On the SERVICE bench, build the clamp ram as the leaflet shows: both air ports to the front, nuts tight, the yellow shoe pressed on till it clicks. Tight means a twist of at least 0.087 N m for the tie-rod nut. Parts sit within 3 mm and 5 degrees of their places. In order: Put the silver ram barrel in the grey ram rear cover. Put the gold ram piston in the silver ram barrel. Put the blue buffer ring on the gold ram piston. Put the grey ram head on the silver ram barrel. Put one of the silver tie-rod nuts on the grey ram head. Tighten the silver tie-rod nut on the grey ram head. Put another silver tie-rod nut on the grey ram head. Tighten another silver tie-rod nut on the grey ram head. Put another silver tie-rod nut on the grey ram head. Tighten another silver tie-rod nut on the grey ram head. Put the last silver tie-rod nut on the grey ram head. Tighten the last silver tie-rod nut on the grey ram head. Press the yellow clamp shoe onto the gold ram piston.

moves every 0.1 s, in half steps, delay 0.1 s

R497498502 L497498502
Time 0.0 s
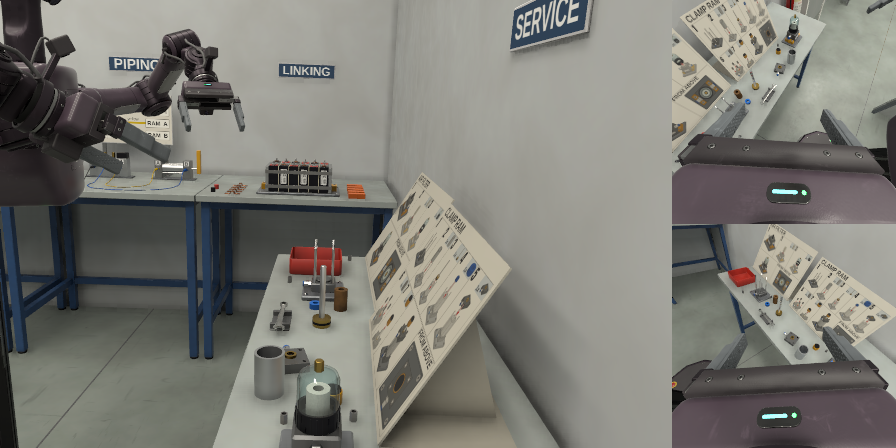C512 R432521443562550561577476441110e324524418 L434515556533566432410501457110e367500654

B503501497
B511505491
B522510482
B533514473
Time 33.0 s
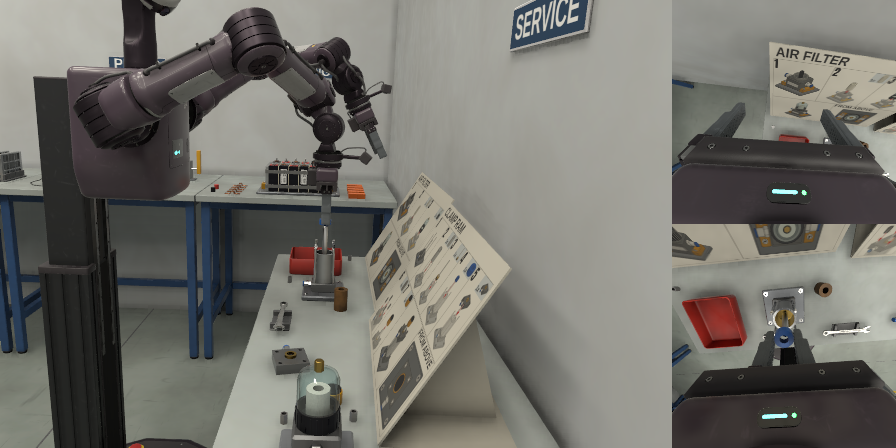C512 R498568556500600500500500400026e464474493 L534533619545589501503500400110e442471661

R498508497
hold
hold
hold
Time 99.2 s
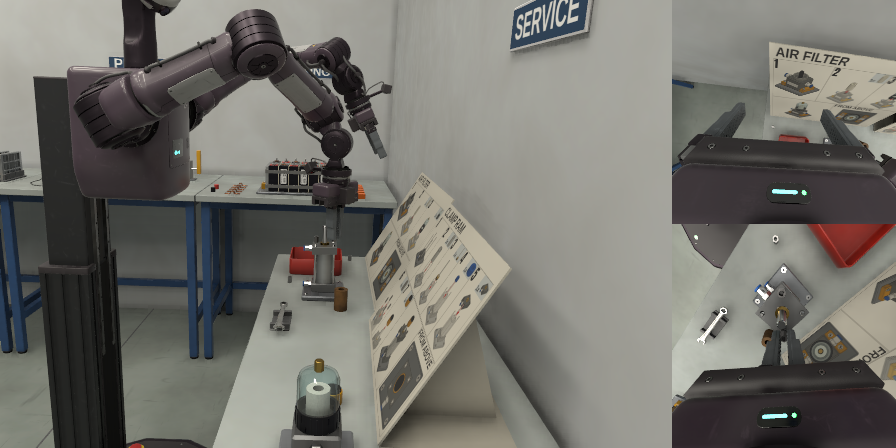C512 R503576551500600500565500576009e463474494 L534533619545589501503500400110e442471661

hold
hold
R499504496
R498510494
R498512494
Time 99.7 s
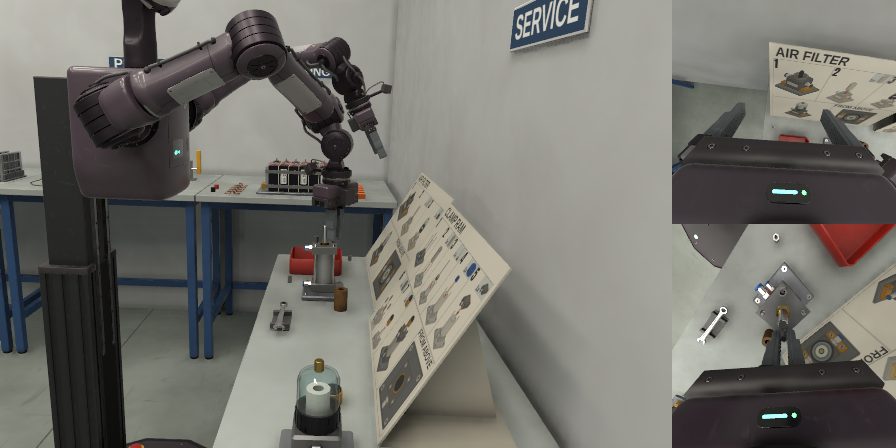C512 R503577551500600500565500576009e464475494 L534533619545589501503500400110e442471661

R498510497500508500500
R498506497500548500500
R498502497498592501500
R499502496500610500500
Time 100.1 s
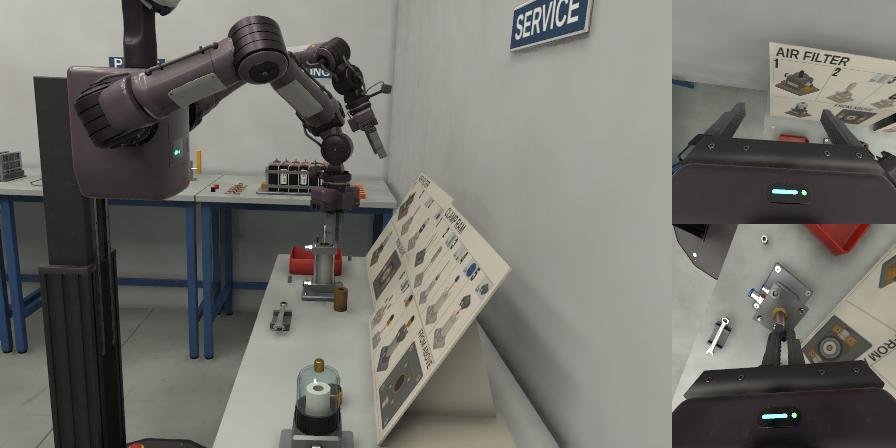C512 R503578551500600500588500547009e465478492 L534533619545589501503500400110e442471661

R498502497500614500500
R498502497500614500500
R498502497500612500500e508524497
R499502496500614500500e502508503
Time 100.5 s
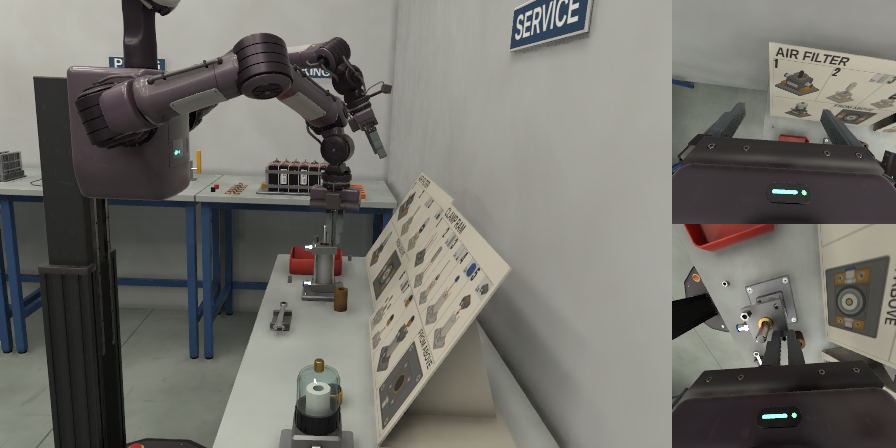C512 R503578551500600500593500463009e467484490 L534533619545589501503500400110e442471661

R499502496500614500500
R499502496500614500500e502506503
R499502496500614500500e502500509
R499502496499614498500e501500504
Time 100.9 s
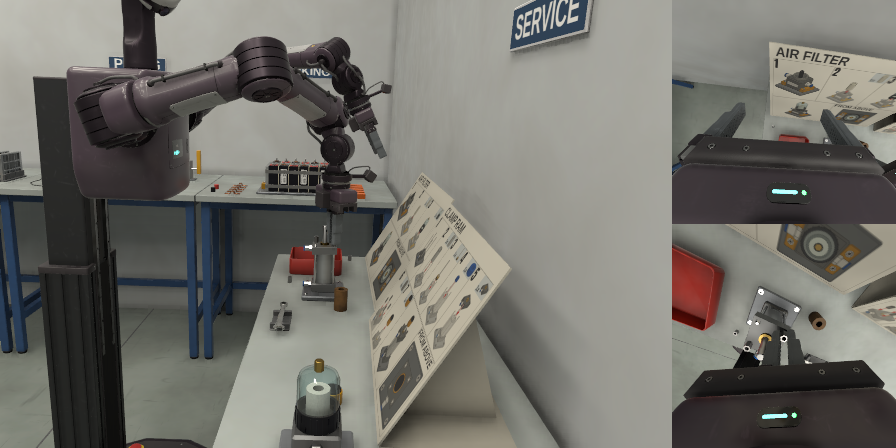C512 R503578551500600500532500405009e467485489 L534533619545589501503500400110e442471661

R499502496500614500500e501500504
R499500496500614500500e502504506
R499500496500612500500e502504506
R499500496500614500500e502504506
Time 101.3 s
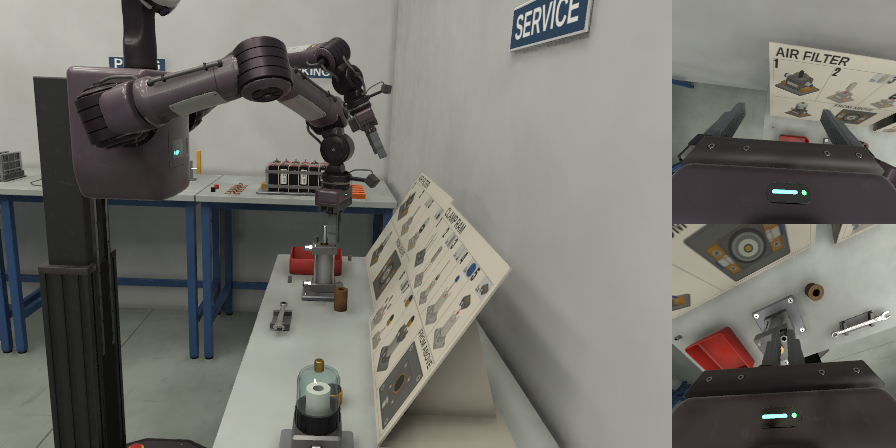C512 R503578551500600500448500415009e467485489 L534533619545589501503500400110e442471661

R499500496497614500500e502500509
R499500496500614500500e502504506
R499500496500612500500e501502504
R499500496500612500500e502502506
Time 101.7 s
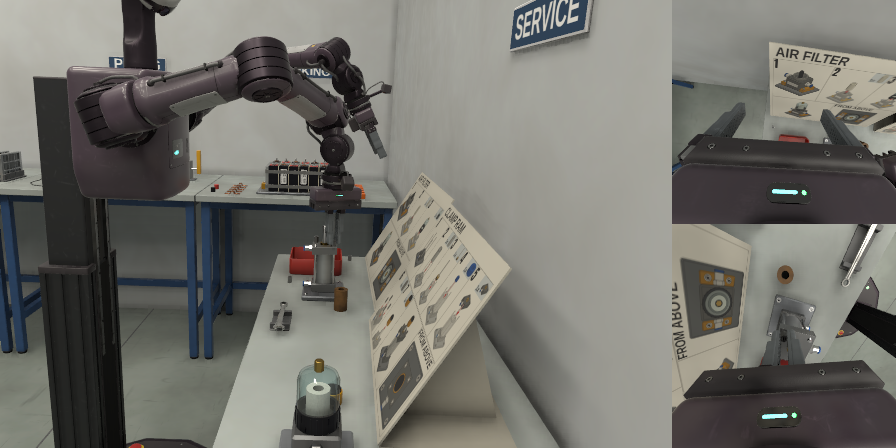C512 R503578551500600500401500485009e467485489 L534533619545589501503500400110e442471661

R499500496500614500500e502502506
R499500496500614500500e500500507
R499500496500612500500e502504506
R499500496500614500500e501500504
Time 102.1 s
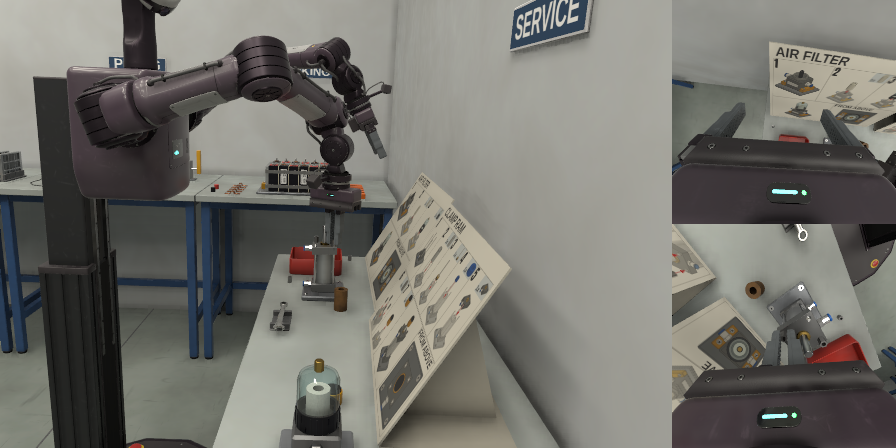C512 R503578551500600500425500566009e467485489 L534533619545589501503500400110e442471661

R499500496500606500500
R499500496500564500500
R499500496500522500500
hold
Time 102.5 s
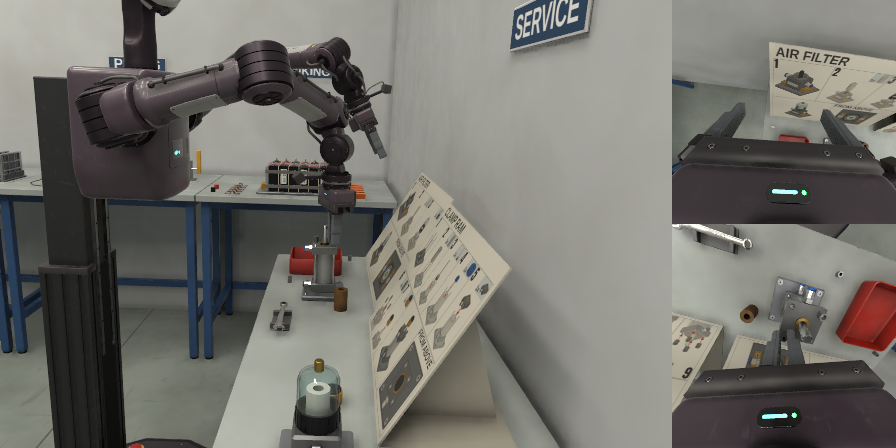C512 R503578551500600500467500595009e468486489 L534533619545589501503500400110e442471661

hold
R499500496500500500510
R499500496500500500505
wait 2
R496500498500490500500
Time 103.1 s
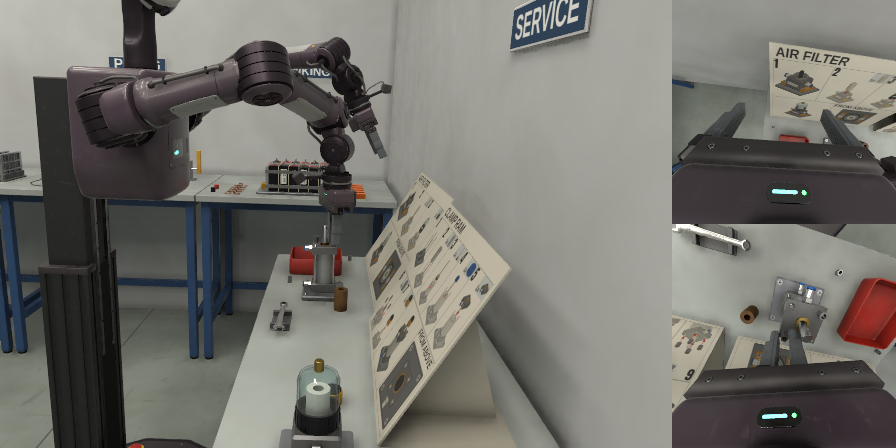C512 R503578550500600500468500595019e468487489 L534533619545589501503500400110e442471661

R494498499500450500500e497484512
R496498498500408500500
R497498500500390500500
R499498498500388500500e492472519
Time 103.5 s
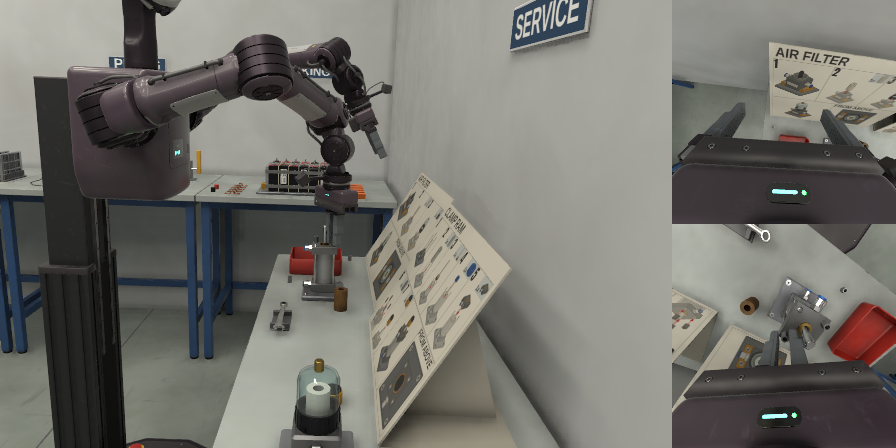C512 R503578551500600500428500569014e467482491 L534533619545589501503500400110e442471661

R499498498500386500500
R498498497500386500500
R496498498502388499500e489472518
R496498498502386499500
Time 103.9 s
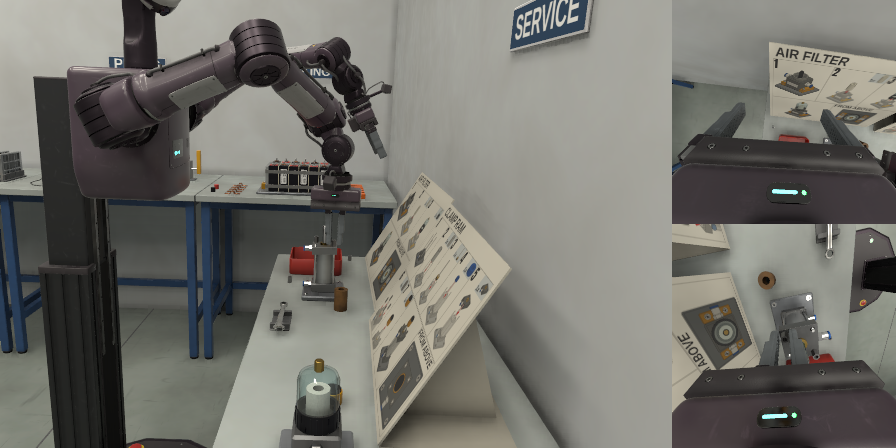C512 R503578551499600500401499489014e464475494 L534533619545589501503500400110e442471661

R499498498500388500500
R499500498500388500500e495488516
R499498498502388499500e499498506
R496498498500386500500e501500504
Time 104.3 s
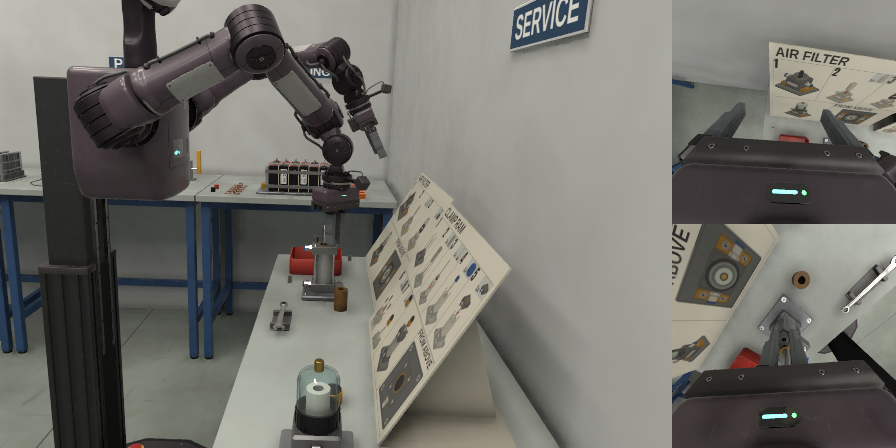C512 R503578551500600500444499417014e462471497 L534533619545589501503500400110e442471661

R498498497500386500500e500500507
R498500497500388500500e501504504
R496500498500388500500e503508500
R497498500502386499500e503504500
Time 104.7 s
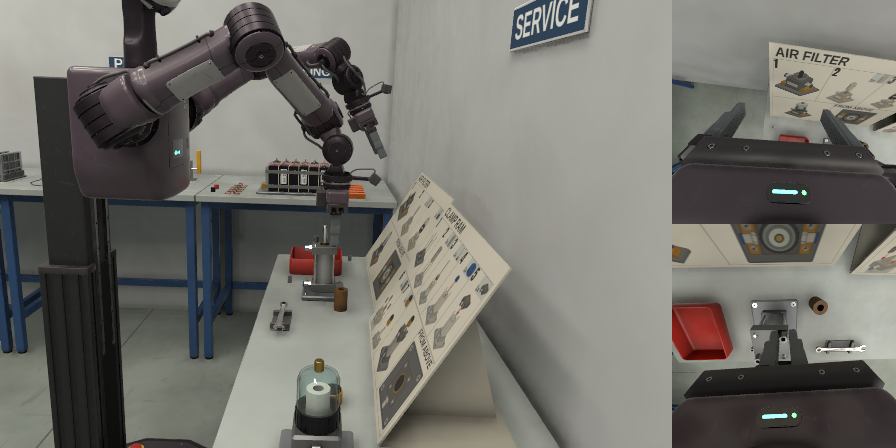C512 R503579551500600499528499404014e462472497 L534533619545589501503500400110e442471661

R499498498500388500500e501500504
R498498497500388500500e502504506
R498498497500386500500e502504503
R499498498500386500500e502504503
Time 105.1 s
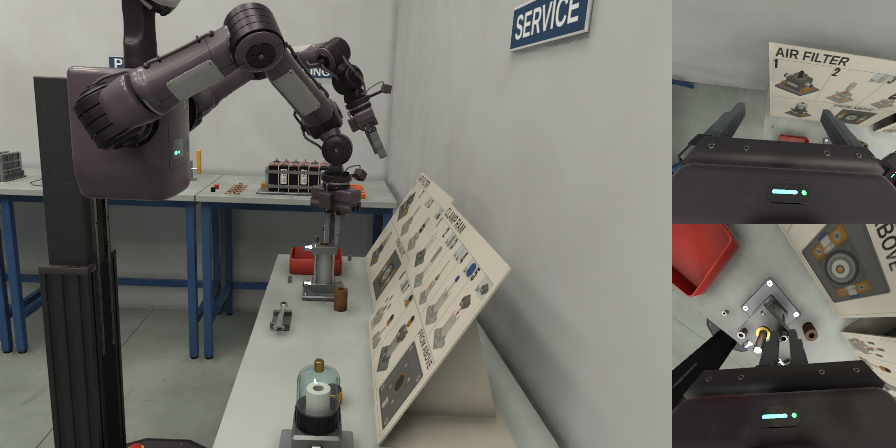C512 R503578551500600499591500460014e462471497 L534533619545589501503500400110e442471661

R499500498500386500500e501502504
R498500497500388500500e502504503
R498498497500388500500
R496498498501394502486
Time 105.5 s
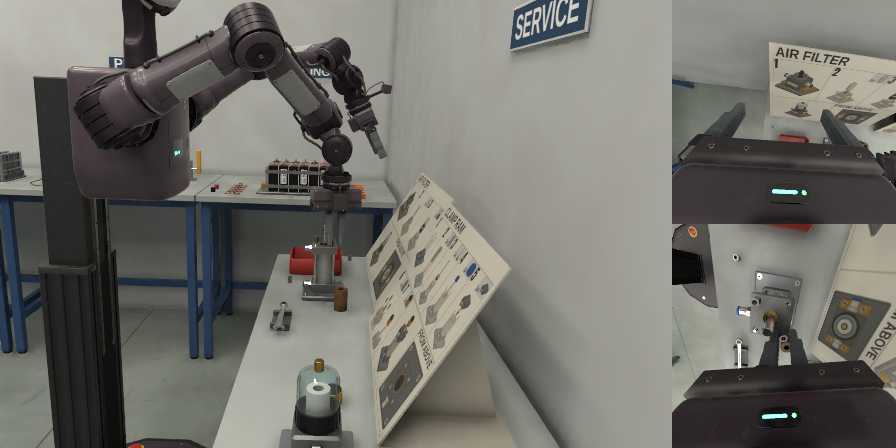C512 R503578551500600499590500544014e462470498 L534533619545589501503500400110e442471661

R497498500500434500500
hold
R498500497500498500500
hold
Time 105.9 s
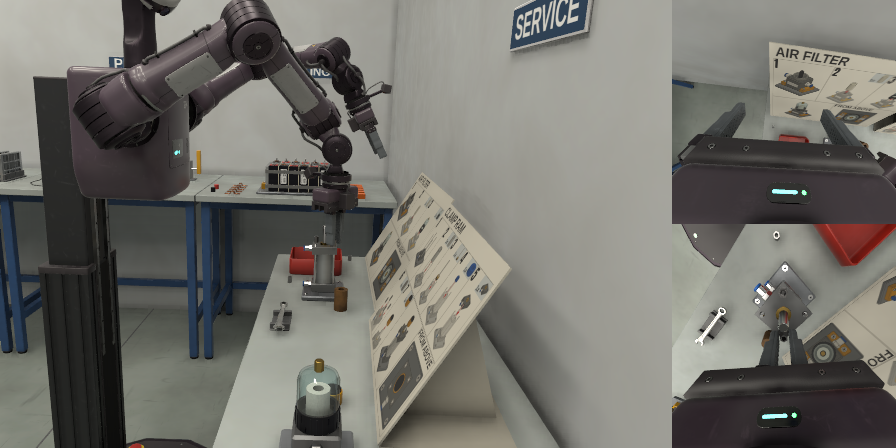C512 R503578551500600499565500576009e460468500 L534533619545589501503500400110e442471661

hold
R498500497500508500500
R498500497500548500500
R498500497500592500500
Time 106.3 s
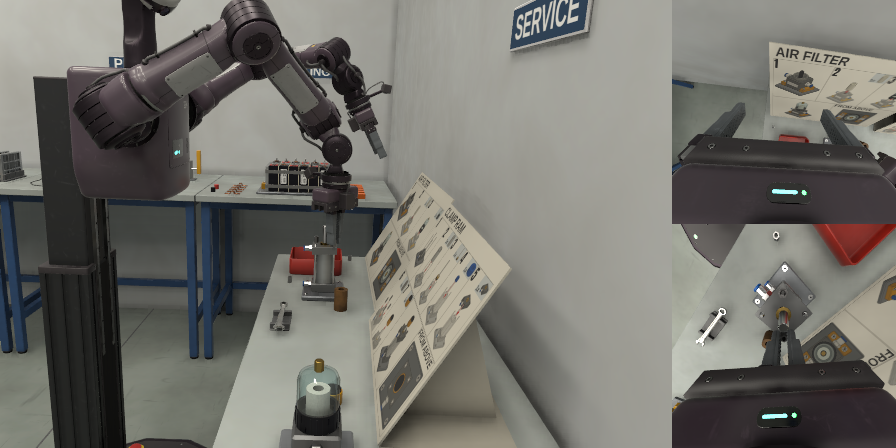C512 R503578551500600499571500571009e461469499 L534533619545589501503500400110e442471661

R498500497500610500500
R498500497500614500500
R498500497500614500500
R498500497502614499500
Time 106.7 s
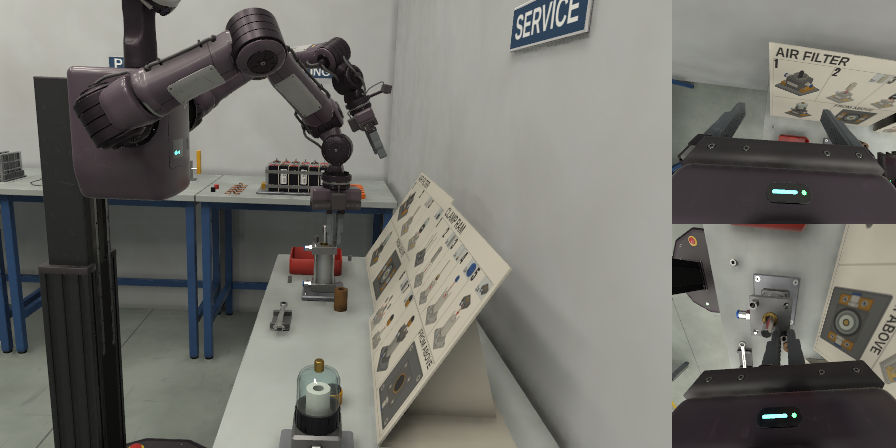C512 R503578551500600499600500495009e464476494 L534533619545589501503500400110e442471661

R498498497502612499500
R498498497500612500500
R498498497500614500500
R499498496500614500500
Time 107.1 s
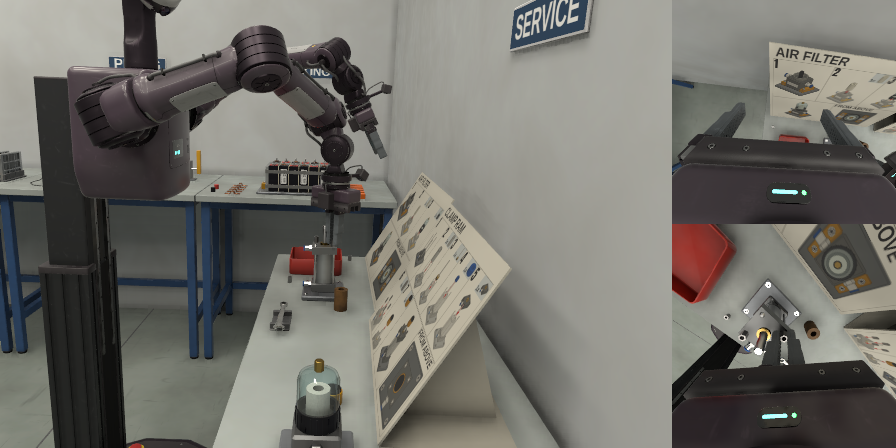C512 R503578551500600500560500420009e467483490 L534533619545589501503500400110e442471661

R499498496500612500500e504510502
R499498496499612498500e501500504
R499498496499612498500e500498507
R499498496500614500500e501504504
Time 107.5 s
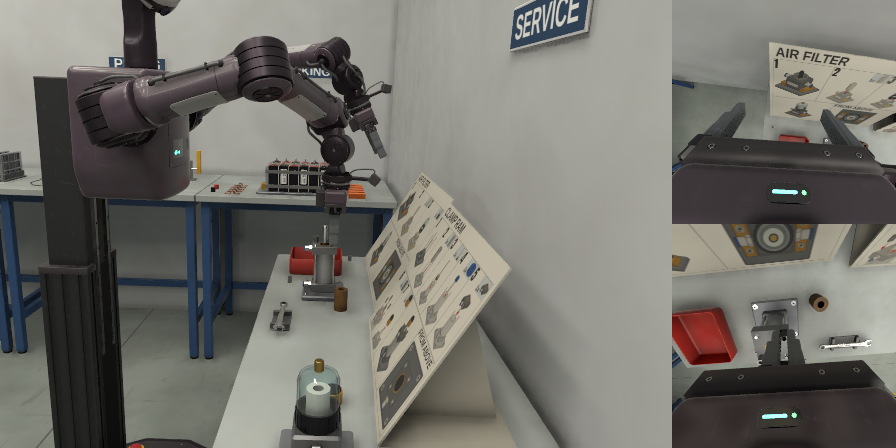C512 R503578551500600500478500403009e467485489 L534533619545589501503500400110e442471661

R499498496500614500500e501502504
R499498496499612498500e502502506
R499498496499612498500e502500509
R499498496500614500500e500498507
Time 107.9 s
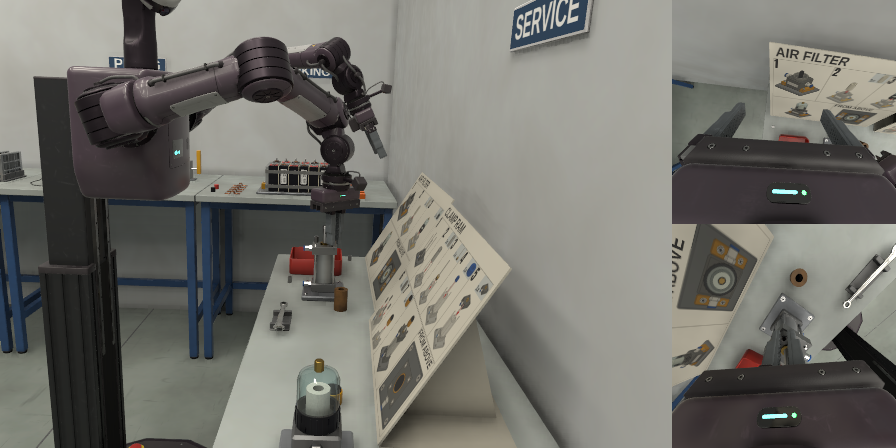C512 R503578551500600500411500454009e467485489 L534533619545589501503500400110e442471661

R499498496500614500500e502504506
R499498496500612500500e500498507
R499498496500612500500e500500507
R499498496500614500500e500500507
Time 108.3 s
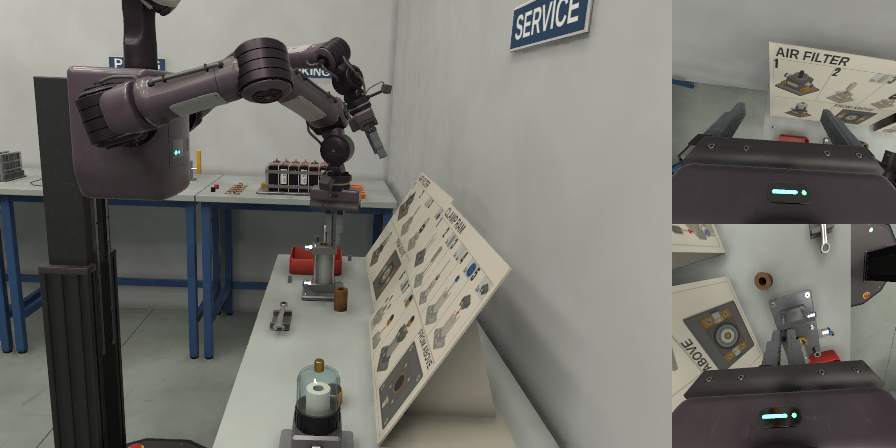C512 R503578551500600500408500539009e467485489 L534533619545589501503500400110e442471661

R499498496500614500500e502504506
R499498496500604500510e502502506
R499498496500564500505
hold
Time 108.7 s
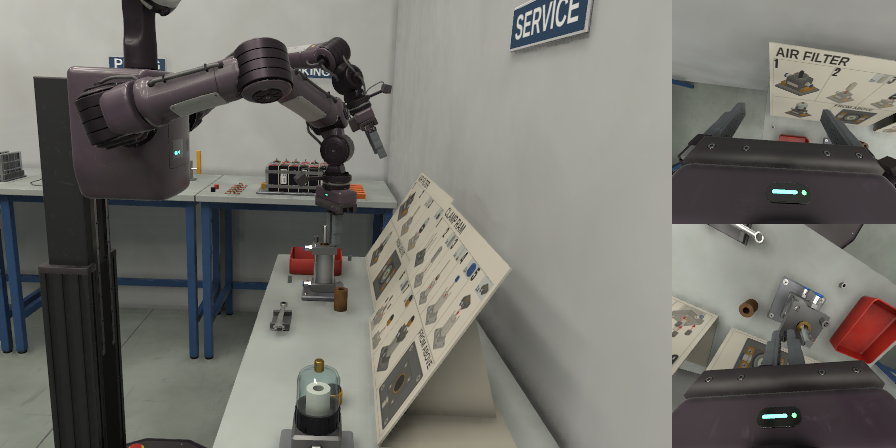C512 R503579551500600500463500593009e467485489 L534533619545589501503500400110e442471661

hold
R499498496500500500500
hold
R497498500499492498500
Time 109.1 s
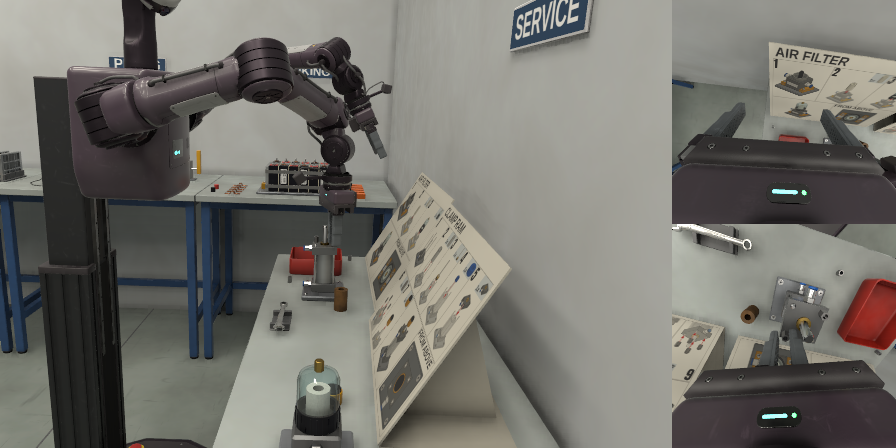C512 R503578550500600500468500595014e467485489 L534533619545589501503500400110e442471661

R497498500499450498500e497484515
R496498498500408500500
R496498498500390500500
R496498498500386500500e492472519
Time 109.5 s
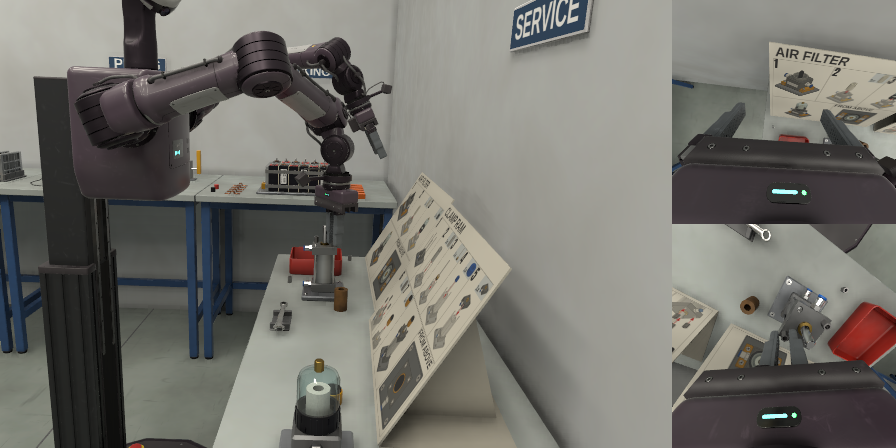C512 R503578551500600500428500569014e466481491 L534533619545589501503500400110e442471661

R496498498500388500500
R499498498500388500500e489472521
R499500498500386500500
R499498498500388500500
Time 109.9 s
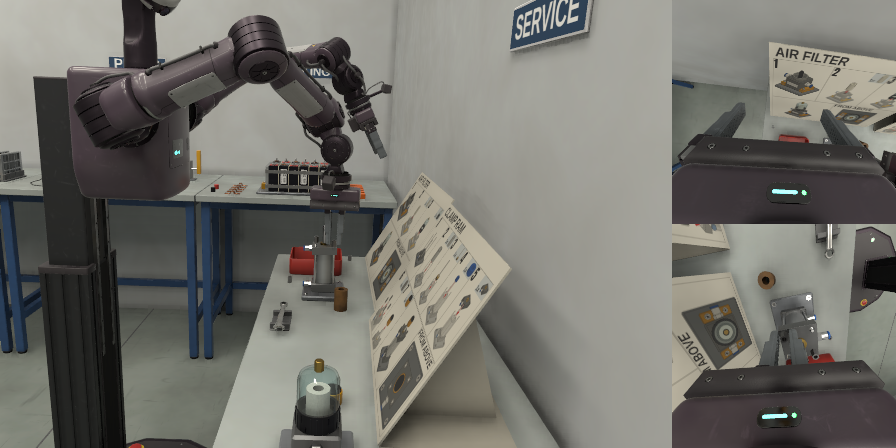C512 R503578551500600500401500489014e463474495 L534533619545589501503500400110e442471661

R496498498500388500500
R496498498500386500500e496490511
R498498497500386500500e502502503
R499500498500388500500e504506502
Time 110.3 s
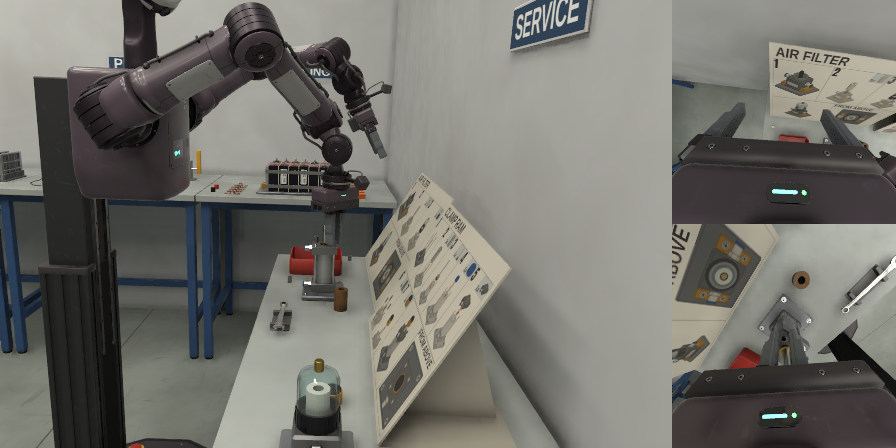C512 R503578551500600499445499417014e462471497 L534533619545589501503500400110e442471661

R499500498500386500500e504508502
R498498497500386500500e502504503
R498498497501388502500e499500506
R496498498501388502500e501502504
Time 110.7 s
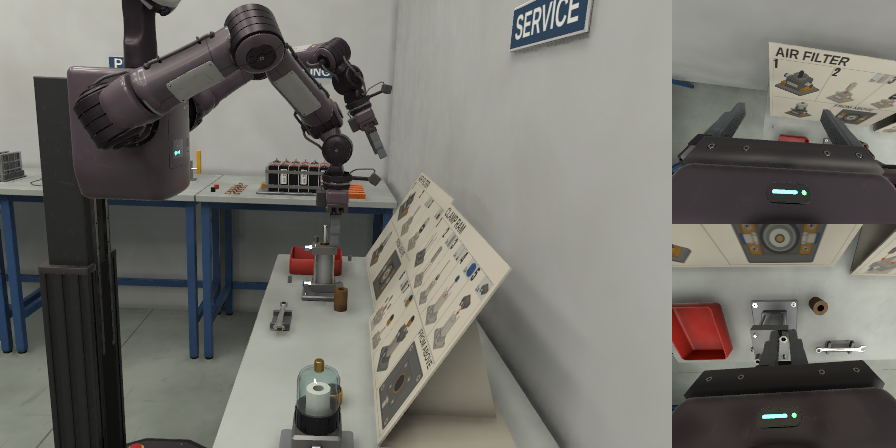C512 R503578550500600499528499404014e462471497 L534533619545589501503500400110e442471661

R497498500502388499500e504506502
R499500498502386499500e502504503
R498500497500386500500e502502506
R498498497500388500500e504504505
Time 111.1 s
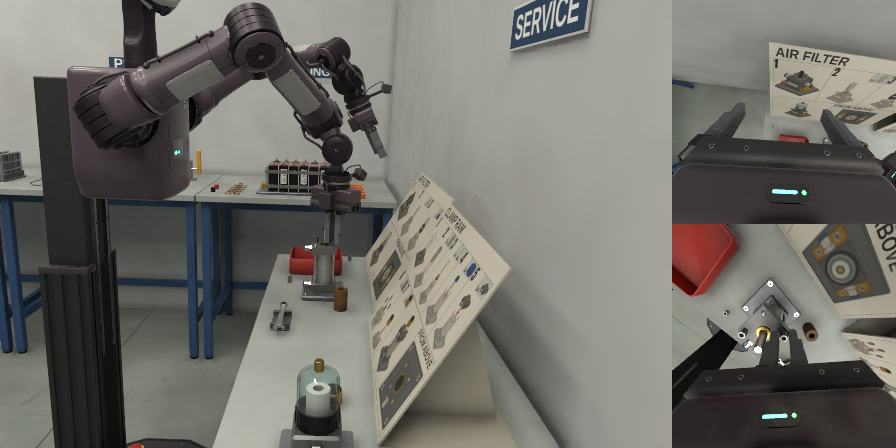C512 R503579551500600500592500460014e462471497 L534533619545589501503500400110e442471661

R497498500500388500500e501502504
R499498498500386500500e501504504
R498498497500386500500e502504503
R498498497500396500486
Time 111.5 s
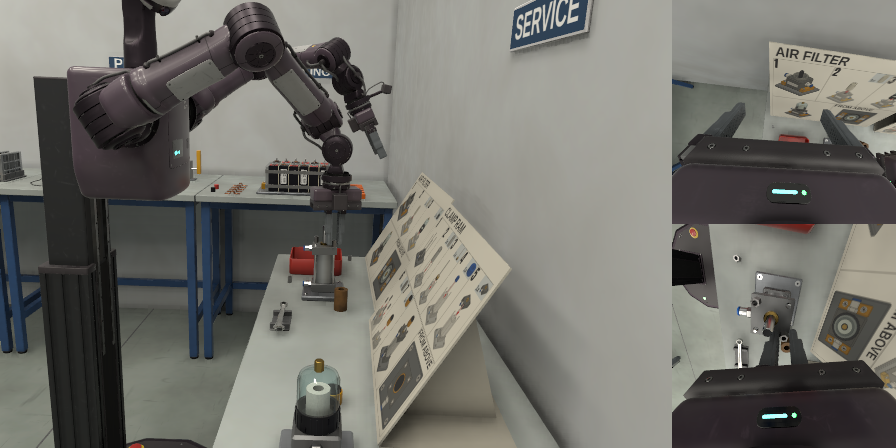C512 R503578551500600499589500545014e462471497 L534533619545589501503500400110e442471661

R498500497500436500500
hold
hold
R496498498500500500500
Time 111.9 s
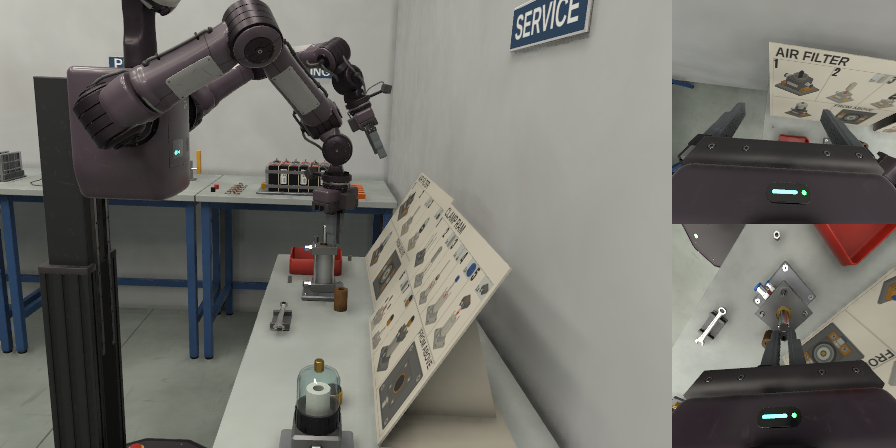C512 R503578551500600499565501576009e461469499 L534533619545589501503500400110e442471661

hold
hold
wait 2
R496498498500548500500
R496498498500598500500
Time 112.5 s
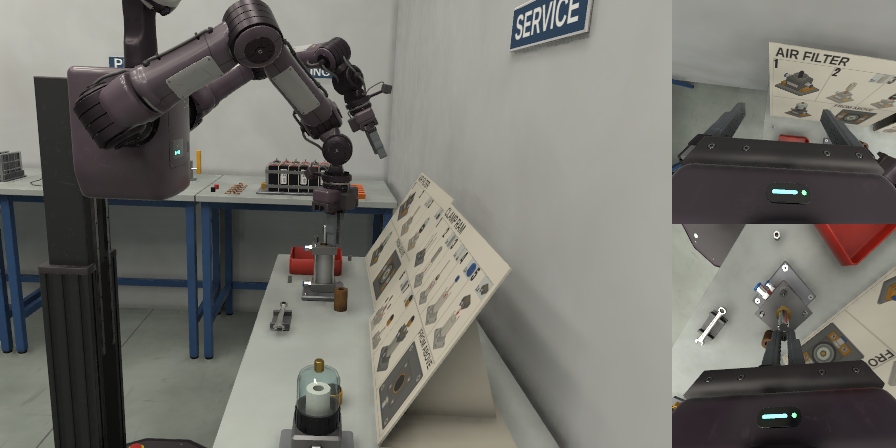C512 R503578551500600499576501565009e462470498 L534533619545589501503500400110e442471661

R496498498500612500500
R499498498502614499500
R499498498502614499500
R499498498500614500500
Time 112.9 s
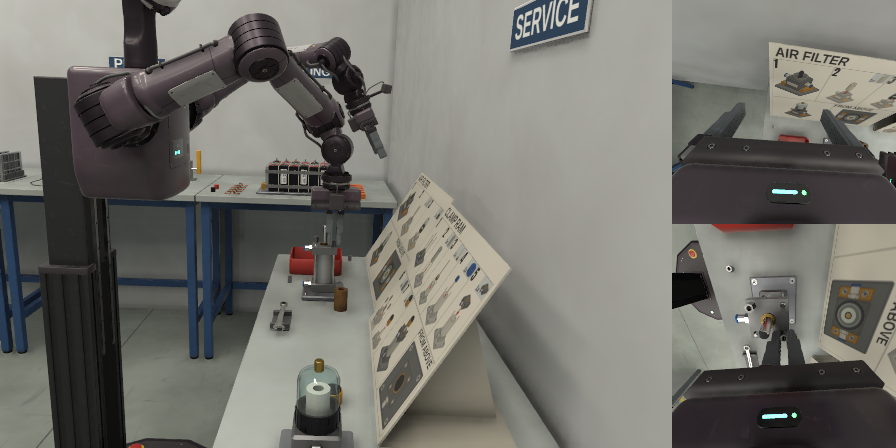C512 R503578551500600499599500484009e465478493 L534533619545589501503500400110e442471661

R499498498500612500500
R499498498502612499500
R499498498500614497500e508528491
R500498497499614498500e506520498
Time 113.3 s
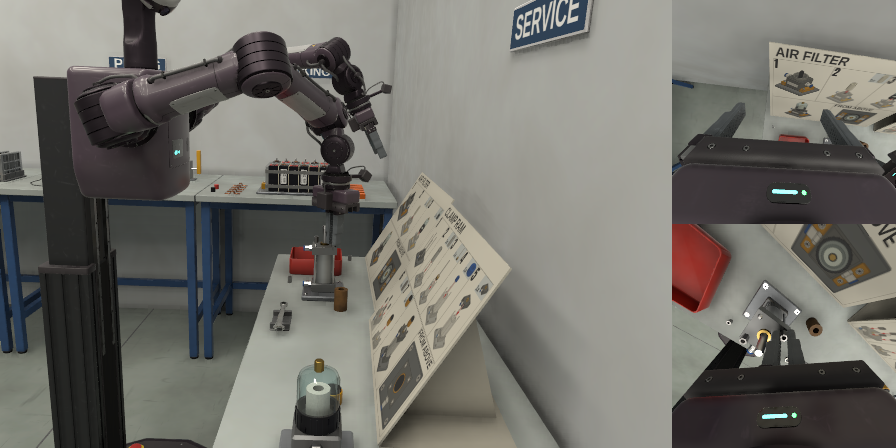C512 R502578551500600500551500414009e467484490 L534533619545589501503500400110e442471661

R500498497500614500500e502506503
R500498497500612500500e499496506
R500498497499614498500e501502504
R500498497499614498500e501500504
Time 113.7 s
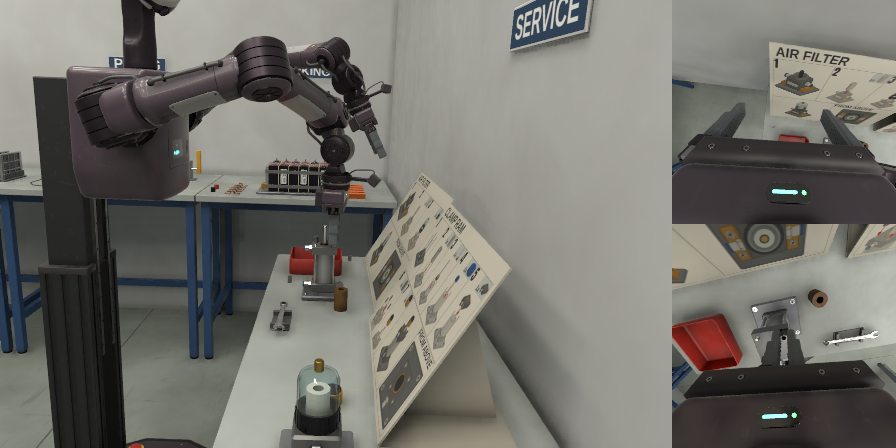C512 R502579551499600500467500406009e467485490 L534533619545589501503500400110e442471661

R501498494499612498500e502504503
R501498494499612498500e501500504
R501498494499614498500e501502504
R499498496500614500500e501502504
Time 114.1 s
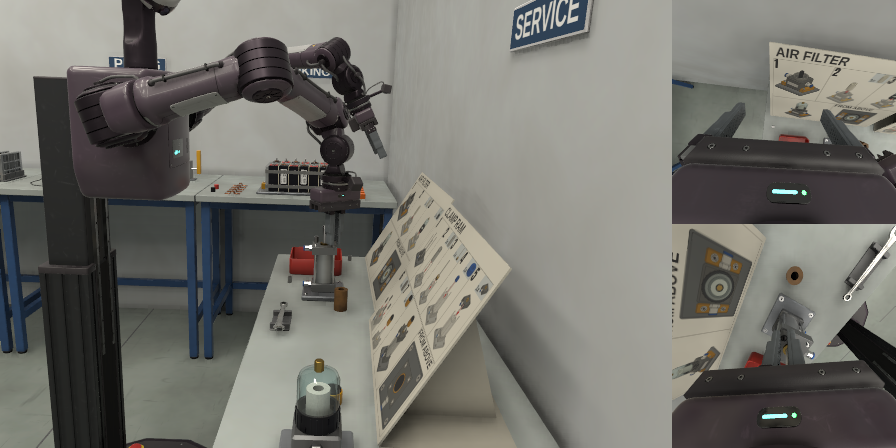C512 R503579551500600500407500464009e467485489 L534533619545589501503500400110e442471661

R499498496500614500500e499496506
R498498494500612500500e500498507
R498498494500612500500e500498507
R498498494498614501500e502502506
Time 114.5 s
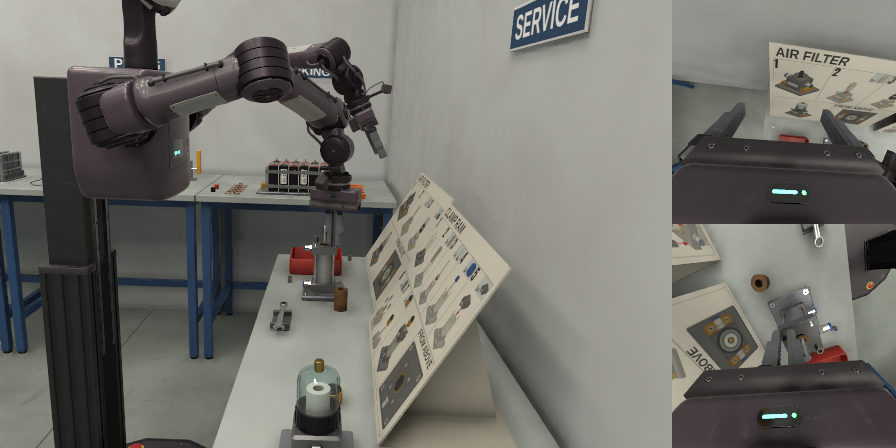C512 R503579551500600500413500549009e467485489 L534533619545589501503500400110e442471661

R498498494498612501500e500500507
R498498494500604500510
R496498495500564500505
R496498495500522500500e502502506
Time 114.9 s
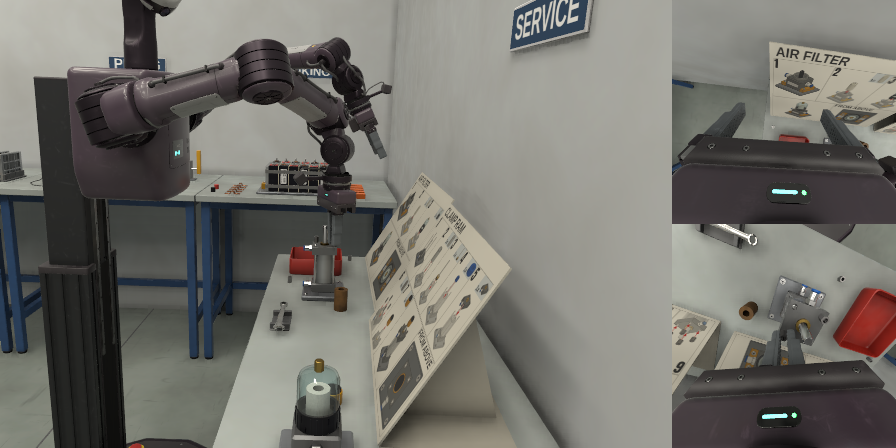C512 R503579551500600500466500594009e468487489 L534533619545589501503500400110e442471661

hold
R496498498500492500500
R497498500500450500500
R497498500500408500500e495478516
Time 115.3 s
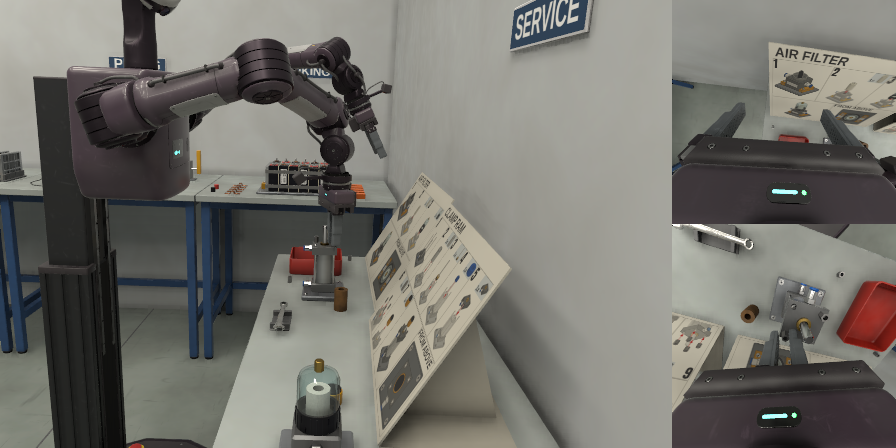C512 R503578551500600500452500588014e467485489 L534533619545589501503500400110e442471661

R496498498500390500500
R498498497500386500500
R498500497500386500500e492474519
R499498498500388500500
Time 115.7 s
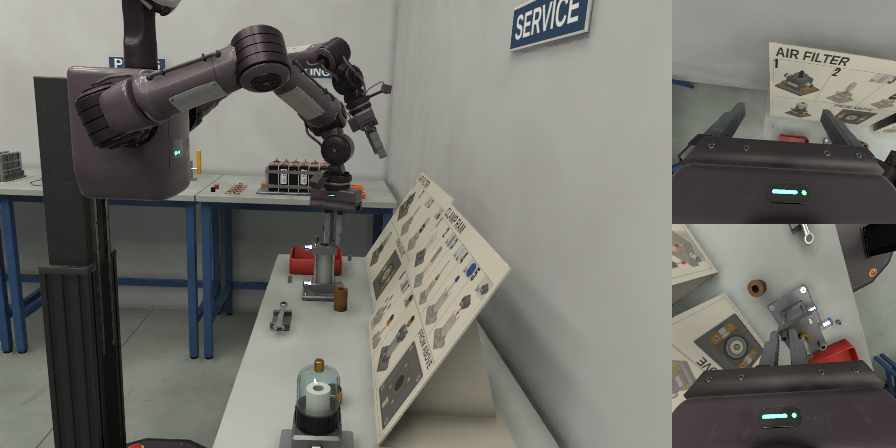C512 R503579551500600500402500521014e465479492 L534533619545589501503500400110e442471661

R497498500500388500500e489472521
R496498498502388499500
R498498497502386499500
R498498497500386500500e495486516
